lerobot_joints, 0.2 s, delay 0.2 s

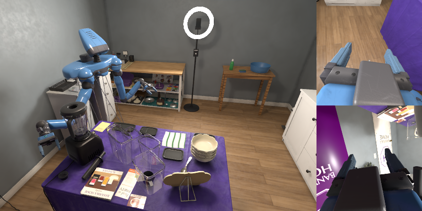R joints 73 53 69 47 -72 138, 444 -872 206, 85 -37 -38, 40 92 0, 84. L joints 60 -1 133 54 -94 -43, 421 444 54, 87 -11 -48, -12 -99 0, 94. Torso joints 433. Base. Camera 1474 -1253 1017, -44 75 -50, 87 49 -2
{"right_j1.pos": 73.0, "right_j2.pos": 53.3, "right_j3.pos": 69.2, "right_j4.pos": 47.5, "right_j5.pos": -72.2, "right_j6.pos": 137.9, "right_grip.pos": 89, "left_j1.pos": 59.8, "left_j2.pos": -0.8, "left_j3.pos": 133.3, "left_j4.pos": 53.8, "left_j5.pos": -93.9, "left_j6.pos": -42.8, "left_grip.pos": 100, "t1.pos": 433.1, "forward.pos": 0.0, "left.pos": 0.0, "turn_left.pos": 0.0}

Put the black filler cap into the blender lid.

{"right_j1.pos": 71.9, "right_j2.pos": 55.4, "right_j3.pos": 49.5, "right_j4.pos": 53.2, "right_j5.pos": -60.6, "right_j6.pos": 123.5, "right_grip.pos": 89, "left_j1.pos": 59.8, "left_j2.pos": -0.8, "left_j3.pos": 133.2, "left_j4.pos": 53.9, "left_j5.pos": -93.9, "left_j6.pos": -42.9, "left_grip.pos": 100, "t1.pos": 433.0, "forward.pos": -0.2, "left.pos": -0.2, "turn_left.pos": 0.0}
